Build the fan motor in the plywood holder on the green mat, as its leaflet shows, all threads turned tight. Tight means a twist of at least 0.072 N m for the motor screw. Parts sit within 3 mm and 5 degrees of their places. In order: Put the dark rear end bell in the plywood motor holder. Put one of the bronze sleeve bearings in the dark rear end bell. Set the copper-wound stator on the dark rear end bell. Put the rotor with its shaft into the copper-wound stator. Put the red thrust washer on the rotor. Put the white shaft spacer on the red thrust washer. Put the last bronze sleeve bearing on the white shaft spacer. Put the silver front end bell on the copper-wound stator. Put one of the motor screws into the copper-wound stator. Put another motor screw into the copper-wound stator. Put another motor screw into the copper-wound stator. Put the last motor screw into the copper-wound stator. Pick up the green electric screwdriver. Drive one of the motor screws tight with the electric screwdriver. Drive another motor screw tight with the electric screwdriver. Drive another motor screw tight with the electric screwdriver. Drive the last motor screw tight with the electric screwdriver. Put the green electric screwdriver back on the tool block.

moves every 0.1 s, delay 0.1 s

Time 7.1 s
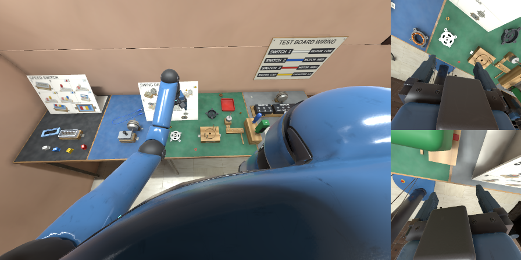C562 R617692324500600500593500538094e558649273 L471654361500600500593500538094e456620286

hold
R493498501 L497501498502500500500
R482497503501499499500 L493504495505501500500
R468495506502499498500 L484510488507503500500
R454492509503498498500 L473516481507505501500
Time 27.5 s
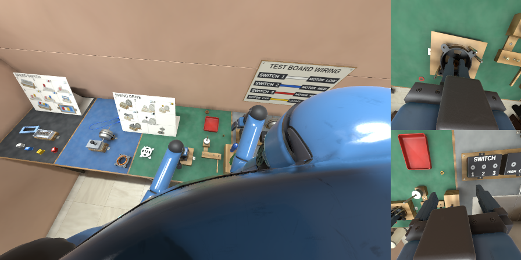C562 R567676342500598520600500497094e543652262 L475710314503598518599500487014e446651229

L500507500
hold
L500501500
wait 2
L500501500500500500510
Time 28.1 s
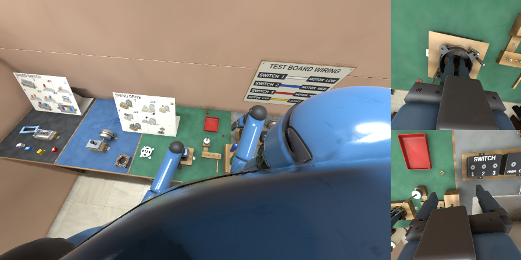C562 R567676342500598521600500497094e543652262 L475712315503598518599500487014e446651229

hold
hold
hold
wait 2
L500494500
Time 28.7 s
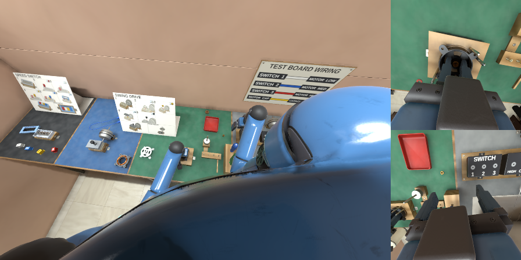C562 R567676342500598520600500497094e543652262 L475712314503598518599500487024e446651229

L500484500
L500474499
L500467499
L500468500
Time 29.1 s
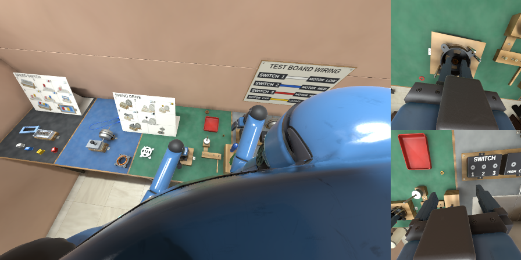C562 R567676342500598520600500497094e543652262 L475706314503598518599500487024e446651229

L500476501
L500486500
hold
L500499500
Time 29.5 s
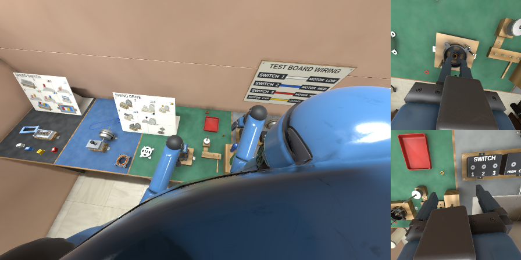C562 R567676342500598520600500497094e543652262 L475695314503598518599500487024e446651230

hold
hold
L489500499499501500540
L476500497499501501540
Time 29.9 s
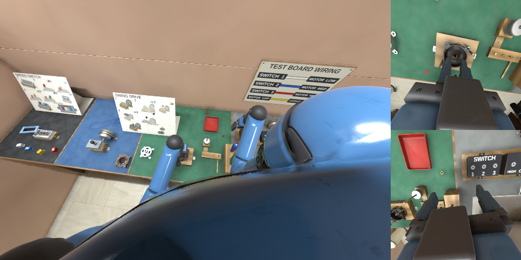C562 R567676342500598520600500497094e543652262 L475695314503598518599500487024e446651230

L462500496498501501540
L452500495497501500540
L448500494497502500540
L447500493497502501539
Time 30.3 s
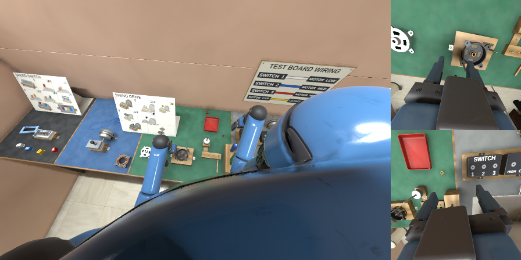C562 R567676342500598521600500497094e543652262 L457695313503599515599499485062e443651227

L447500494498501502500
L446501494498501502500
L446503494497502501500
L447504495497502501500
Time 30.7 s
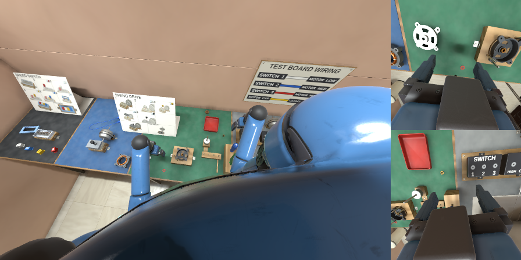C562 R567676342500598521600500497094e543652262 L433695310502599511598500482094e441651225

L447506495497502502500
L446507494497501502500
L447508494497501501500
L447509495497502501500
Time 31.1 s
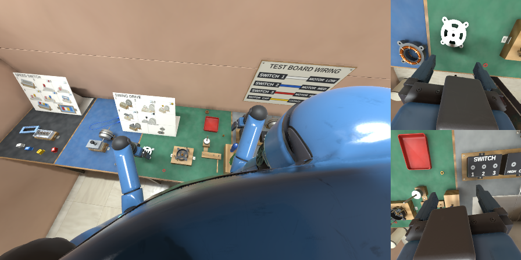C562 R567676342500598521600500497094e543652262 L410698308502600507598500480094e438651229

L447510495497502502500
L448510495497502502500
L451510495497502501500
L455509495498501501500
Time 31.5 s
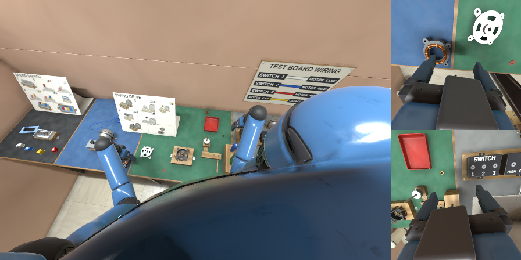C562 R567676342500598521600500497094e543652262 L387703306501600502597500476094e431649236

L466506496
L479503498499501501500
L491501500
L498500500
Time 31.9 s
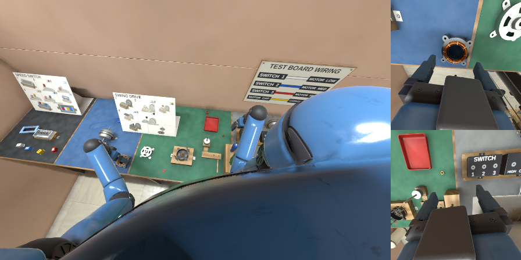C562 R568676342500598520600500497094e543652262 L374705305500600500597500475094e424647241

hold
hold
hold
L500510503
